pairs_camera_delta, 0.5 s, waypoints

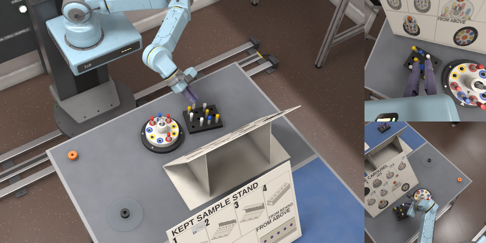R 37 -78 1644, 63 72 29, -55 68 -49, 10. Camera 1445, 3 -57 -82

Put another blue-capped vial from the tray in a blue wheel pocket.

position x=-111 y=+11 z=-34 rotation rx=-0.8 ry=+11.7 rz=+17.3 grip=-10
